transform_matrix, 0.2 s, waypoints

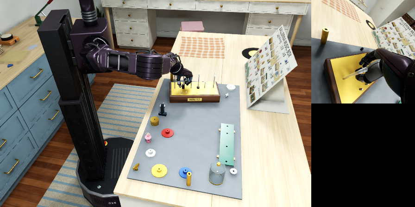R 476 -96 961, 0 0 -100, 87 49 0, 26, tips 12 20 104, 20 58 105, 5 58 105, -8 34 55, -18 33 48. Base. Camera 302 -1131 1704, 2 77 -64, 100 -6 -5
matrix: -0.490 0.872 0.001 0.476 0.872 0.490 0.001 -0.096 0.000 0.001 -1.000 0.961; gripper: 0.026; thumb: 0.012 0.020 0.104; index: 0.020 0.058 0.105; middle: 0.005 0.058 0.105; ring: -0.008 0.034 0.055; little: -0.018 0.033 0.048
base: 0.000 0.000 0.000

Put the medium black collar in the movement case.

matrix: -0.491 0.871 0.002 0.476 0.871 0.491 0.000 -0.096 -0.001 0.001 -1.000 0.990; gripper: 0.025; middle: 0.005 0.059 0.105; little: -0.018 0.033 0.049
